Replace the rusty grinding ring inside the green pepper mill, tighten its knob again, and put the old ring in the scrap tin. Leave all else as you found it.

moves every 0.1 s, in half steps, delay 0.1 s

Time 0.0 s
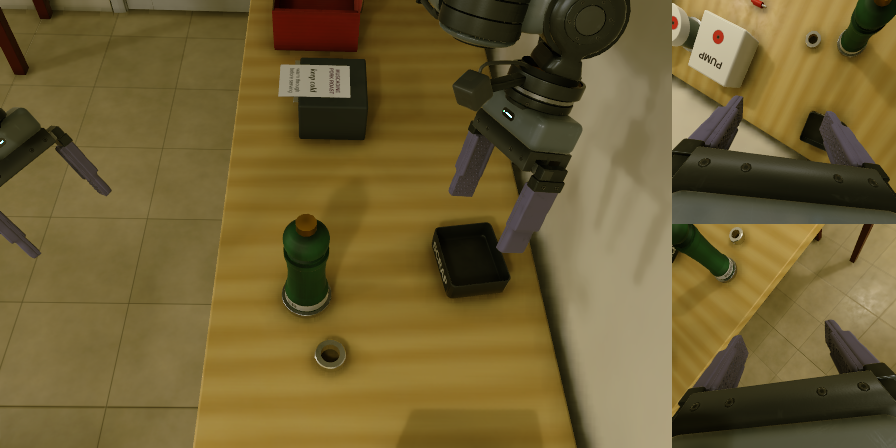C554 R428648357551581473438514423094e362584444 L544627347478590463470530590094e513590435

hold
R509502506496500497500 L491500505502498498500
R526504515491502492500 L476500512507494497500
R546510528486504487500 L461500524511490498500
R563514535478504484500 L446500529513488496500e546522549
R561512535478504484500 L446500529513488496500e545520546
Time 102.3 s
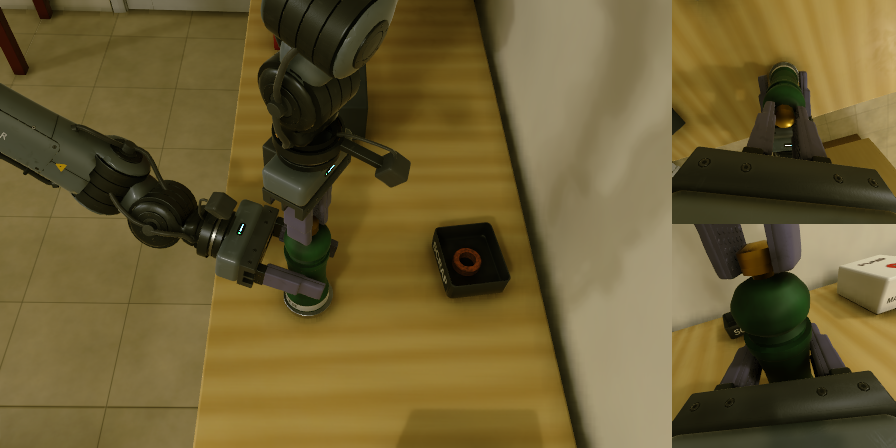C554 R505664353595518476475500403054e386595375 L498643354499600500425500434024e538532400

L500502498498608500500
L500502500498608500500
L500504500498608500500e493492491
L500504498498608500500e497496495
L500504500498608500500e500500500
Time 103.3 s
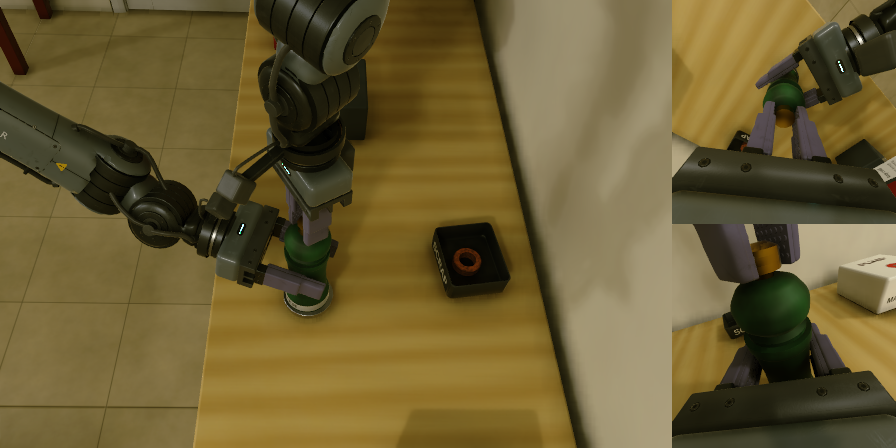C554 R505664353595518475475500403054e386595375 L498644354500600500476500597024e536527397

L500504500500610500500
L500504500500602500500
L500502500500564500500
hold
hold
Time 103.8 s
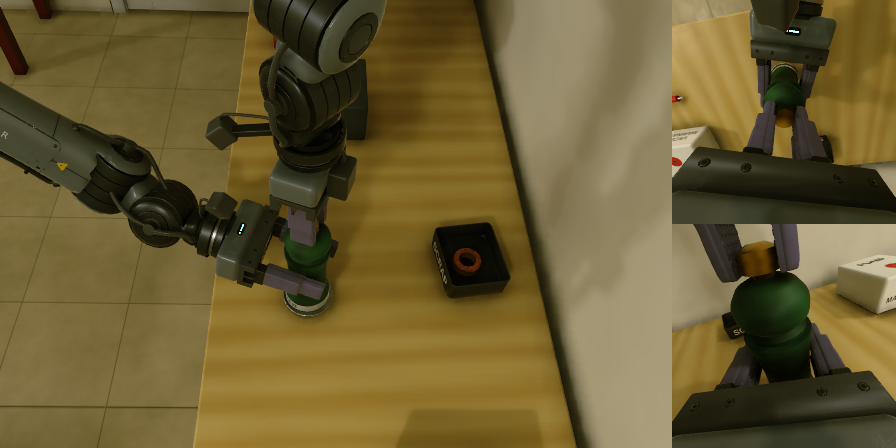C554 R505664353595518475475500403054e386595375 L498644354500600500534500594023e535523394

hold
R498502500500498500526 L500502500500502500523
hold
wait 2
R502498500
hold
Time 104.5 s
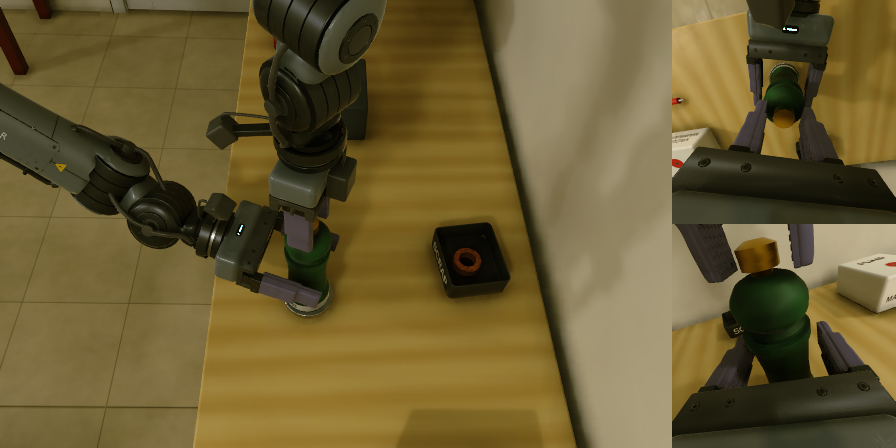C554 R504664353595518476475500403080e386595375 L498644354499600500535500594046e535523394

R491498503500500498503 L498490500500496500500
R477496506 L498470500500490500500
R453492512500500500506 L497452504498482500506
R434486517e410512494 L498440510492474499500
R419480520500500500505 L495446519486472500519
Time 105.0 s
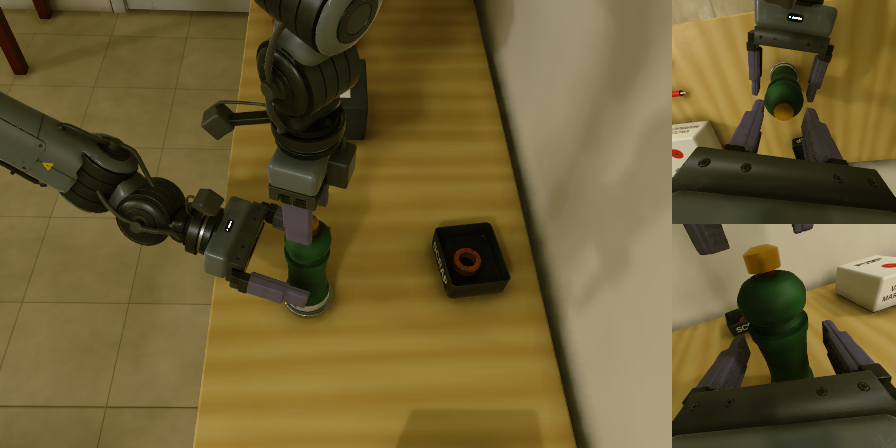C554 R498662355595517476475500403089e373597374 L498636355500600498525502597046e538518398

R413472521 L493462529482472501500
R417464520 L490474533478472500512
R426460520 L490476535476472498500
R442462516 L492476533476474498511
R460470509 L493476531478476498500
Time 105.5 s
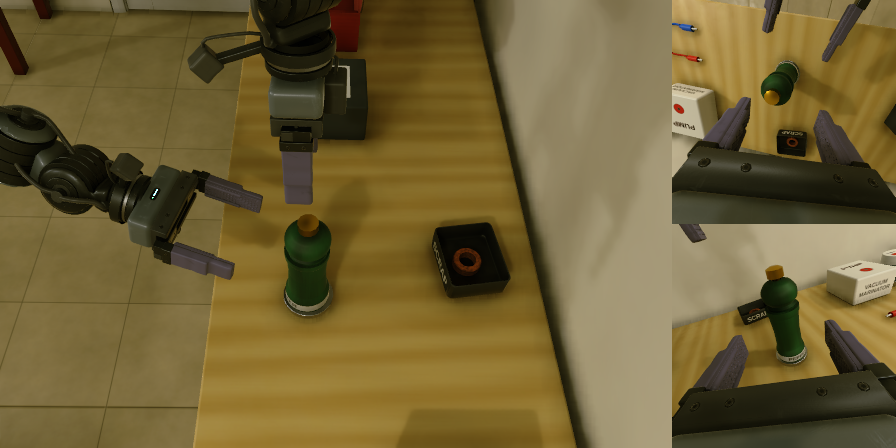C554 R474653361595518476475500403094e347594371 L495626364504597476496524597089e547516410

R479482506 L493480527482480499505
R492492501 L496486522486484500500
L498492514492490501500
hold
hold
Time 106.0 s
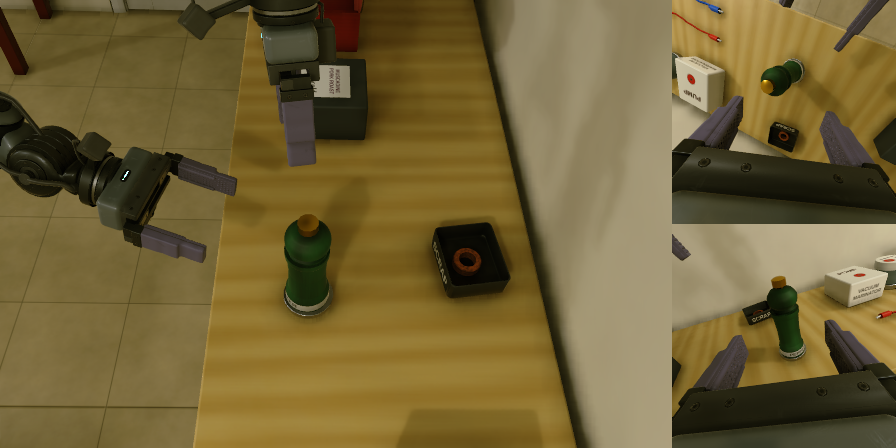C554 R471650361595517476475500403094e344593370 L494622369508594467484534593094e550517415

hold
R500500500
hold
hold
hold
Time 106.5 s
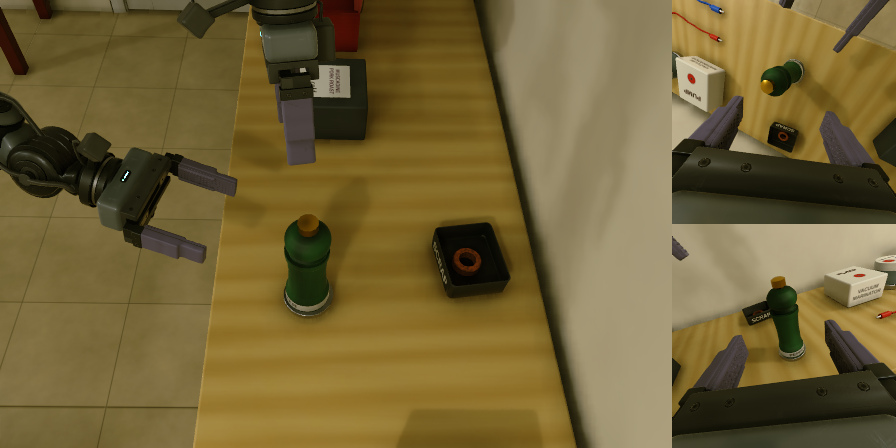C554 R471650361595517476475500403094e344593370 L494622369508594467484534593094e550517415

hold
hold
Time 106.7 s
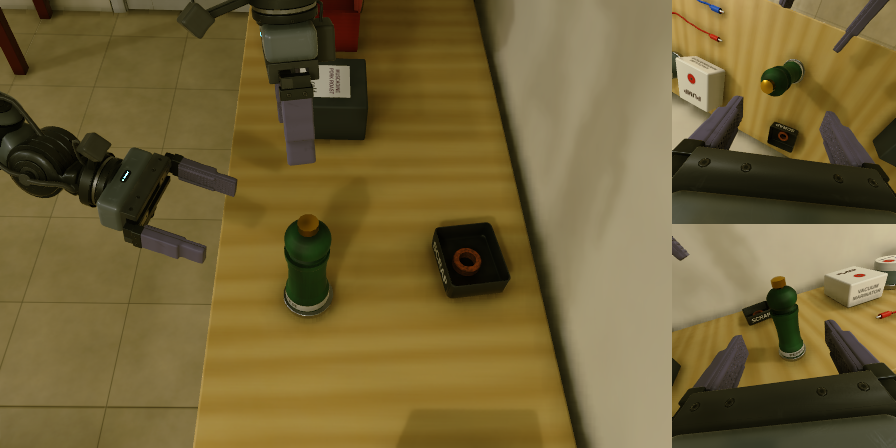C554 R471650361595517476475500403094e344593370 L494622369508594467484534593094e550517415

hold
hold
hold
hold
hold
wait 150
done
